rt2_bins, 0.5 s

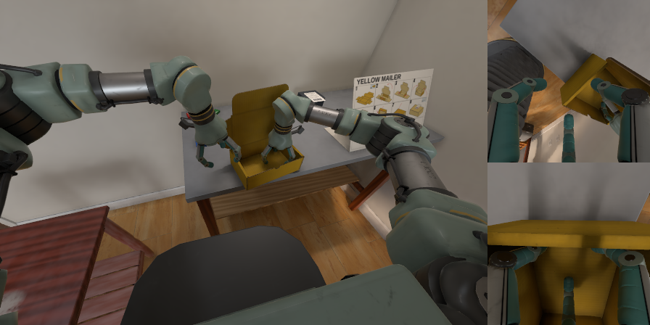R 542 -259 20, 7 -2 -100, -95 30 -7, 77, tips 0 -46 147, 40 23 147, -40 23 147. L 477 -37 141, 5 -22 -97, 99 -12 8, 77, tips 0 47 146, 40 -23 146, -41 -23 147. Base. Camera 101 -18 503, 67 -15 -73, -22 -97 0

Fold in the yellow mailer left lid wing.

0 128 128 128 128 128 128 143 128 128 128 128 128 128 128 128 128 131 141 135 115 138 201 117 128 128 128 128 128 128 128 128 128 128 128 128
